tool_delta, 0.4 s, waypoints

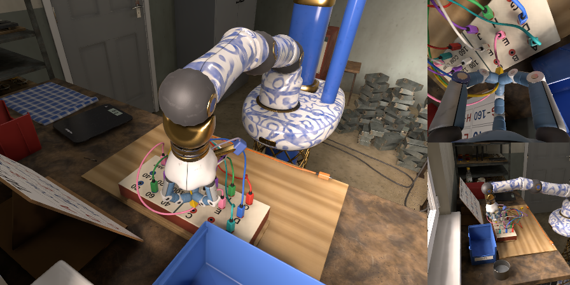R -28 403 384, 0 97 24, -11 23 -97, 1, tips 0 -8 134, 6 3 132, -8 7 134. Base. Camera 521, 2 58 82, 100 -3 0

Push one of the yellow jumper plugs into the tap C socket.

R497495518477502500499t500514489i485491487m518488484 B500500500
